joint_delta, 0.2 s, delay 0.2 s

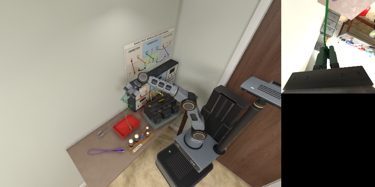R joints 48 21 54 46 71 -93, 523 -324 411, 83 9 -55, -42 76 -51, 11. Torso joints 365. Base. Camera 758 255 1039, -39 -62 -68, -85 52 1

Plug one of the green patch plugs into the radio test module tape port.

R511426451506356824489
